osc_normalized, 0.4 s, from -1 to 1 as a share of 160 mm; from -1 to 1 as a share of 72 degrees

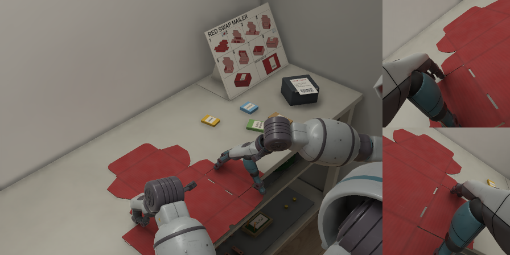R 645 -151 18, -9 5 -100, 100 -1 -9, 119, tips 22 -31 145, 34 159 137, 5 170 142. L 699 208 23, -8 -1 -100, -100 1 8, 82, tips 21 14 152, 22 -123 155, 8 -54 93. Base. Camera -90 835 1154, 56 -57 -60, -71 -70 0

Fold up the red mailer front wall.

[-0.039, -0.005, 0.003, -0.001, -0.002, 0.008, -1.00, 0.000, 0.000, 0.000, 0.000, 0.000, 0.000, 0.027, -0.012, 0.004, -0.063, 0.000, 0.005, 0.003, -0.004, 0.007, -0.30, 0.000, 0.000, 0.000, 0.001, 0.008, 0.003, 0.000, 0.000, 0.000, 0.000, 0.000, 0.000]
